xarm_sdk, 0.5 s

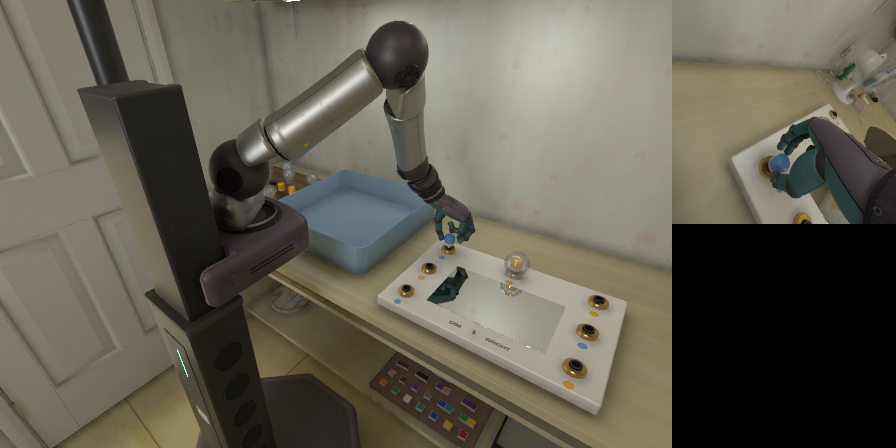R 507 -258 77, 0 0 -100, 49 -87 -1, 32, tips 15 24 124, 24 70 125, 6 70 125, -10 40 66, -22 39 59. Base. Camera -309 -584 606, 64 59 -49, 65 -76 -5
arm.set_servo_cartesian([506.8, -257.5, 76.9, -179.6, 0.1, 29.4])
arm.set_gripper_position(282)
arm.move_thumb(14.6, 23.6, 124.4)
arm.move_index(23.6, 70.4, 125.1)
arm.move_middle(6.3, 70.4, 124.9)
arm.move_ring(-9.8, 39.7, 66.0)
arm.move_little(-21.6, 39.1, 59.5)
base.move(0.0, 0.0, 0.0)

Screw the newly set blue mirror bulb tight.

arm.set_servo_cartesian([506.1, -255.9, 76.8, -180.2, -0.2, 99.6])
arm.move_thumb(14.5, 23.7, 124.4)
arm.move_index(24.1, 70.3, 125.1)
arm.move_middle(6.4, 70.5, 124.8)
arm.move_ring(-9.8, 39.8, 65.8)
arm.move_little(-21.4, 39.1, 59.5)
base.move(0.0, 0.2, 0.0)
